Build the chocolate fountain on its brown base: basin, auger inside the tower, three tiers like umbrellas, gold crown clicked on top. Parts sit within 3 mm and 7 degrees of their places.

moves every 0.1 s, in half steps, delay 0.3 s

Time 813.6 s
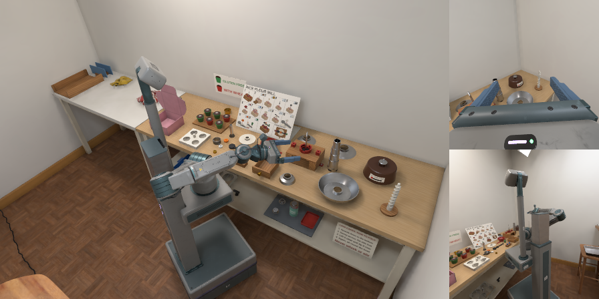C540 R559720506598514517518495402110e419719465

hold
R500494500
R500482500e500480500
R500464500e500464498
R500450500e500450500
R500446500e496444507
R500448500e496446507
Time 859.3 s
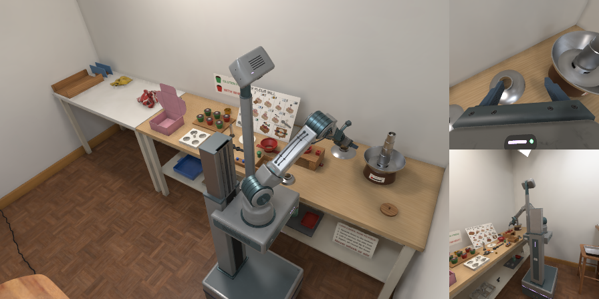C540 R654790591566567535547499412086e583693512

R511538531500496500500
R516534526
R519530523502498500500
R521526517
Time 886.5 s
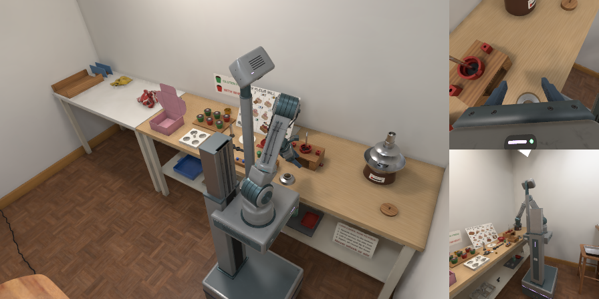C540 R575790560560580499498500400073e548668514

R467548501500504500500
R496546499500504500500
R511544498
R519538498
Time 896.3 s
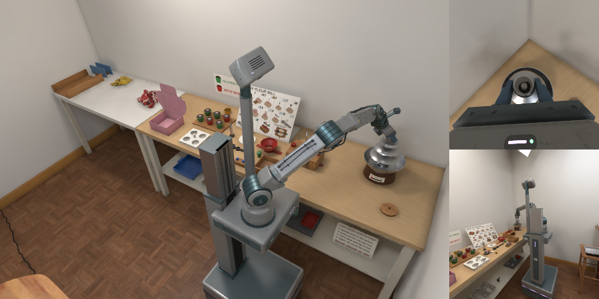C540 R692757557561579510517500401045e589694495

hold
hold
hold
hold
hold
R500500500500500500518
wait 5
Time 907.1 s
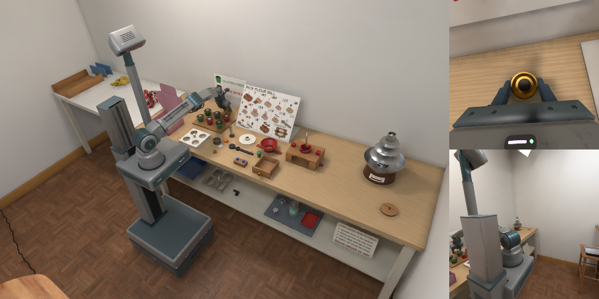C540 R477818747528590533576500435055e433733650

R507412485500504500500
R514402475500508500500
R519402463500510500500
R524404456500514500500
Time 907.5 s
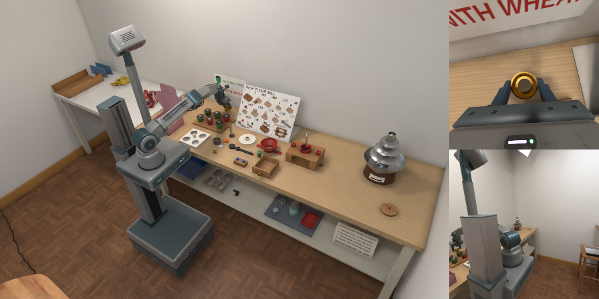C540 R478808747529590533576500434055e433728648

R527406453500514500500
R526408451500514502500
R528408451500514500500
R528408451500516500500
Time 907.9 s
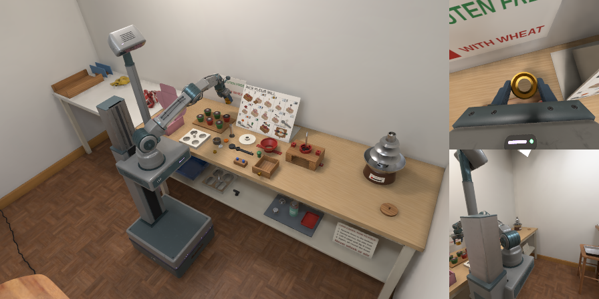C540 R482788739531590531570500429055e433715642

R528408451498516500500e498458465
R528410449498516500500e498462465
R531418446500516500500e495464466
R535438436500520500500
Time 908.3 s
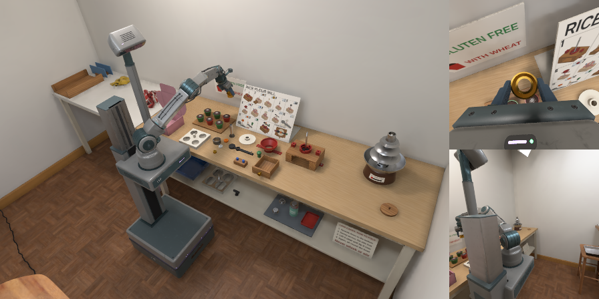C540 R488769729534590528562501422055e433703634

R539460429500524502500
R535482436500520502500
R527496453500516500500
R514502476
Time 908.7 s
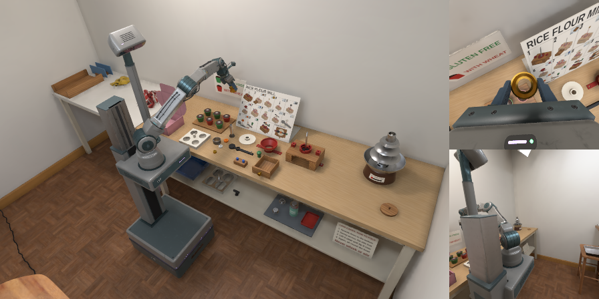C540 R494754717538590523551500414055e432695626

hold
hold
hold
hold
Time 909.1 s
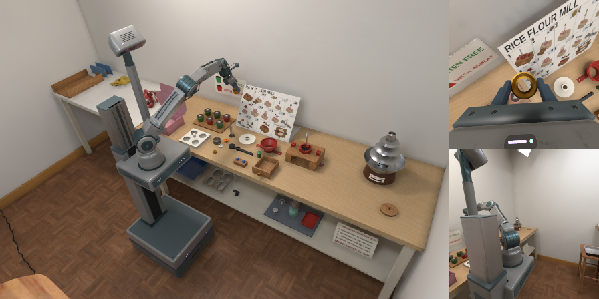C540 R499753709539590519543500410055e432692621

hold
B503500500
B508500500
B514500500
B520500499
B526500499
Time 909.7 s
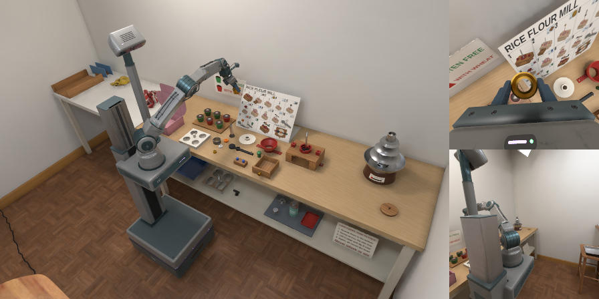C540 R499753709539590519543500410055e432692621

B532500499
B537500499
B542500498
B547500498
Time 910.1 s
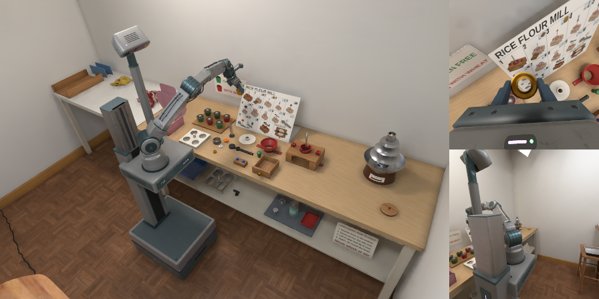C540 R507753704539590519543500410055e439692617

B552500498
B556500499
B560500499
B564500498
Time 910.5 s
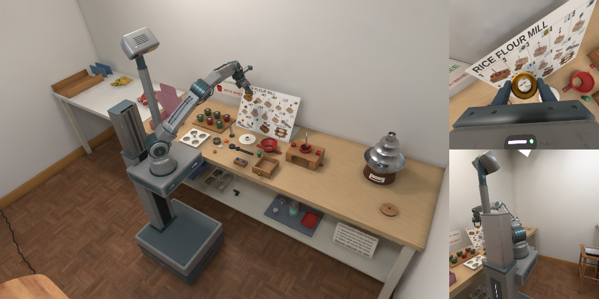C540 R522753693539590519543500410055e452692607

B567500498
B570500498
B573500498
B575500498
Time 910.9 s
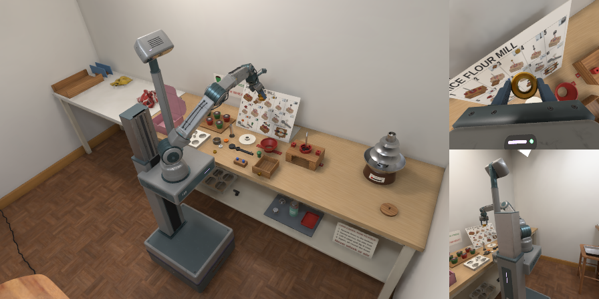C540 R542753678539590519543500409055e472692593

B577500498
B578500498
B579500498
B579500498
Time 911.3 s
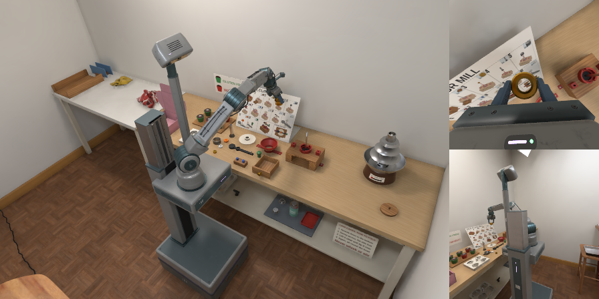C540 R568753660540590519542500409055e496692575

B579500498
B578500498
B577500498
B576500498
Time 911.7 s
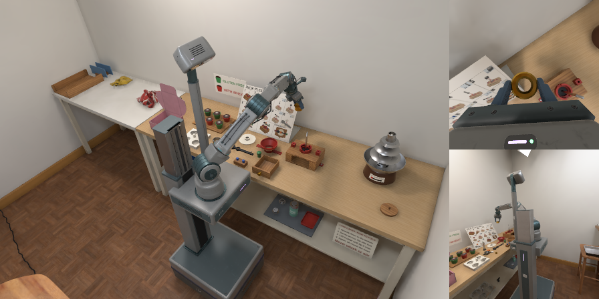C540 R594753641540590518542500409055e523692556

B574500498
B571500498
B568500498
B565500499
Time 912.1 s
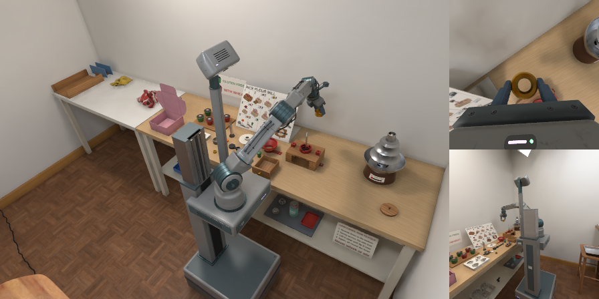C540 R620753621540590518541500409055e548692537

B562500499
B558500499
B554500498
B549500499
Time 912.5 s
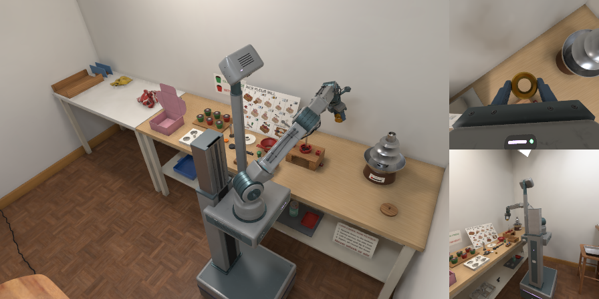C540 R643753604540590518541500409055e571692520

B544500499
B539500499
B534500499
B529500499
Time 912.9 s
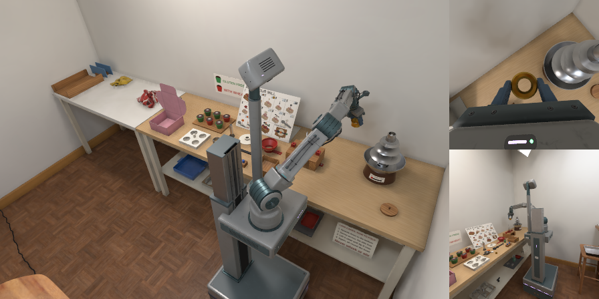C540 R661753591540590518541500409055e590692507

B523500500
B516500500
B510500500
R498498500
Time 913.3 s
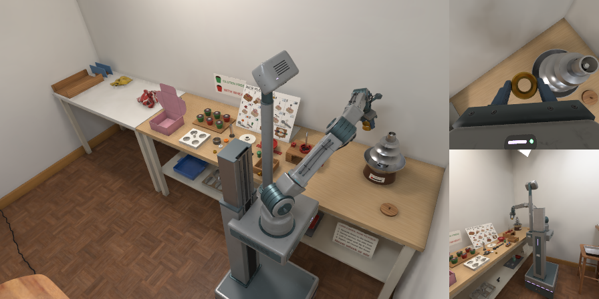C540 R671753583540590518540500408055e601692498

hold
hold
hold
hold
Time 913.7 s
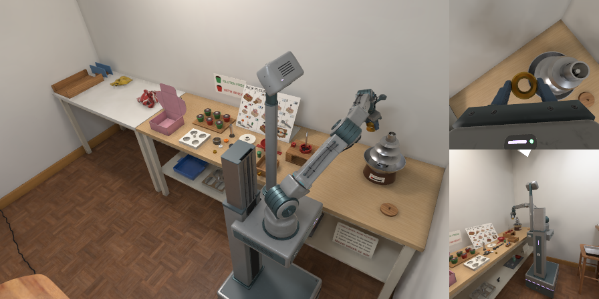C540 R675753580540590518540500408055e605692495

R504486491500504500500
R511472480500510500500
R518452467500516500500
R521446462500520500500
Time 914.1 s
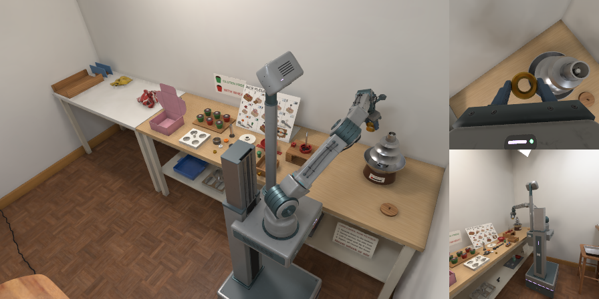C540 R675753580540590518540500408055e605692495

R520450466500518500500
R514464475500512500500
R507482487500506500500
R503494495
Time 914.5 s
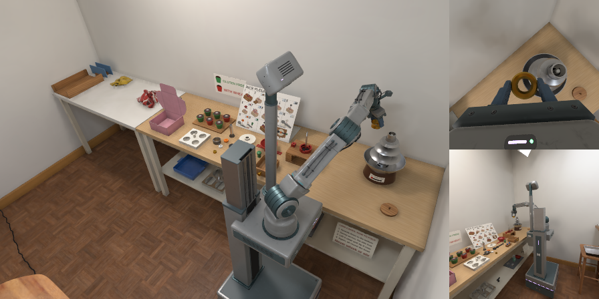C540 R679744574542590513529501404055e604690493

hold
hold
hold
R509500488
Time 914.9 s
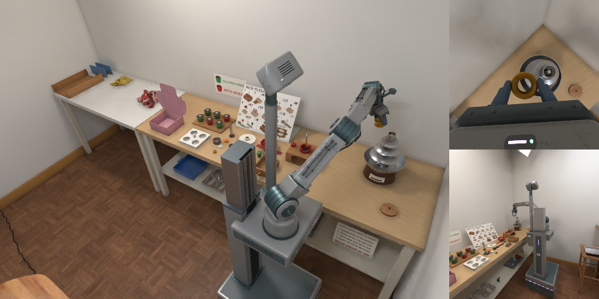C540 R680740571542590512525501403055e603689493

R518502473
R533502456
R542502444
R544504444
R537506453
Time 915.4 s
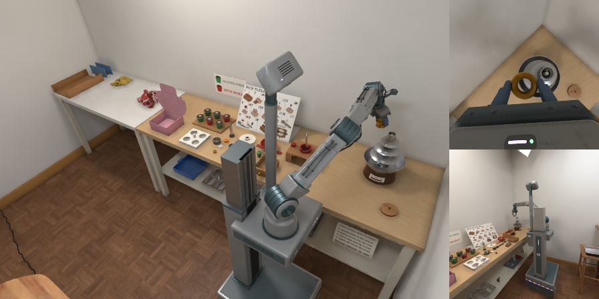C540 R682740569542590512526500403055e604689491

R523508470
R512512484
R503510495
R500504500
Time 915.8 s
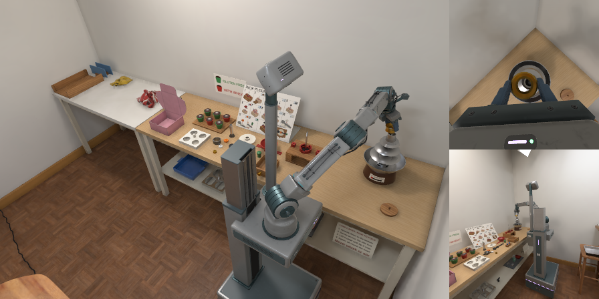C540 R690741559542590512526501403055e607689485

hold
hold
hold
hold
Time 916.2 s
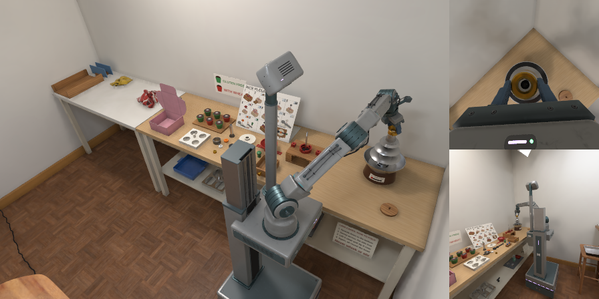C540 R692743557542590512526501403055e607689484

R500498498
hold
R501498496
hold
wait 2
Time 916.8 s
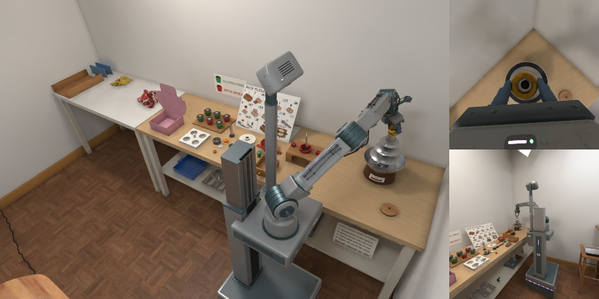C540 R692743557542590512526501403055e607689484

R498502500
R498506501
R498508501
R498512500
R500512498
R500512498
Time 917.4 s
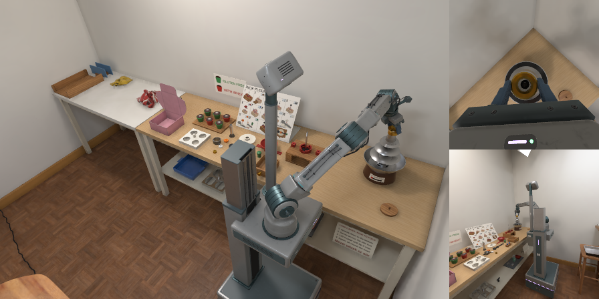C540 R692743556542590512526501403055e607689484

R500510500
R500510500
R500508500
hold
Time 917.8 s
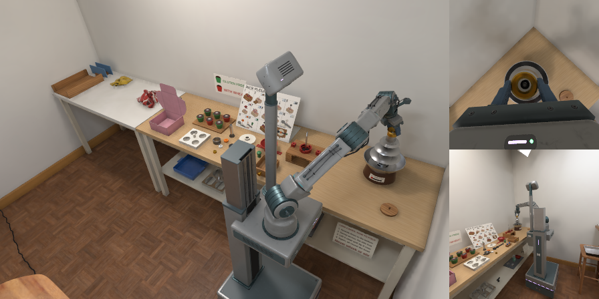C540 R691746557542590512526501403055e608689484

hold
R500500500
hold
hold
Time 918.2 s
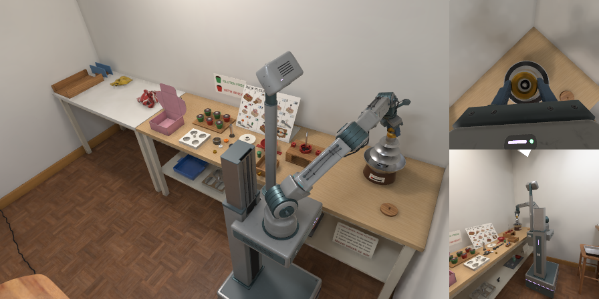C540 R691747557543590512526501403055e608689484

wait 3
R500502500
R500506498
R500510498
R500512498
R502516500
R502520500
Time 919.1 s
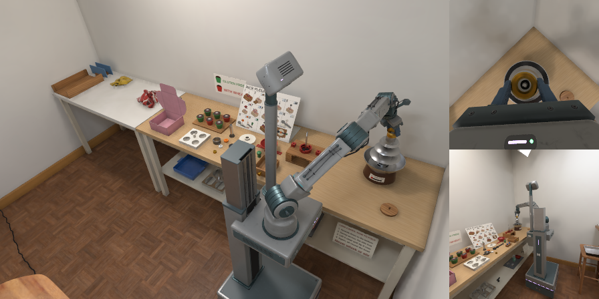C540 R691747557543590512526501403055e608689484

R502524500
R502528500
R502502500500500502500
hold
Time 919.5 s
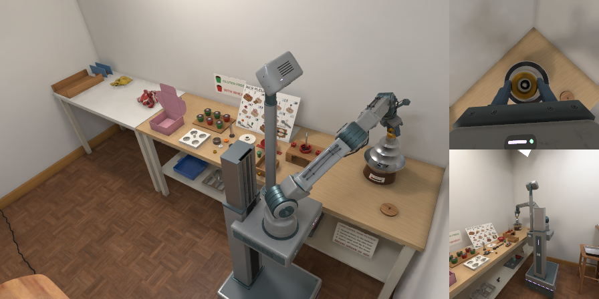C540 R691747557543589512526501403055e608689484

hold
hold
hold
hold
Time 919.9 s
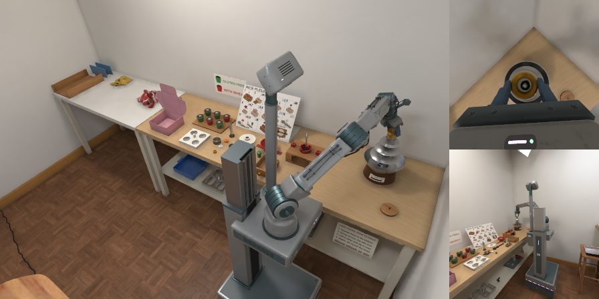C540 R692747557543590512526501403055e608689484

R499496498498500501500
R499492498
hold
hold
hold
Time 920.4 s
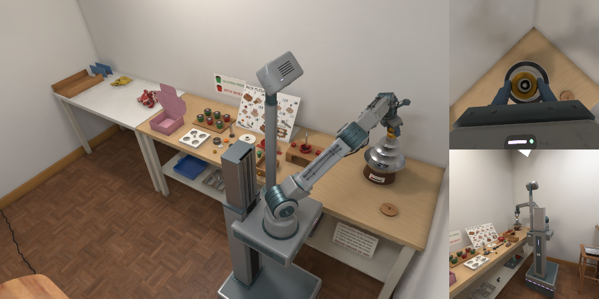C540 R691747557542590512526501403055e608689484

hold
hold
R498500500
R500504500500500498523
hold
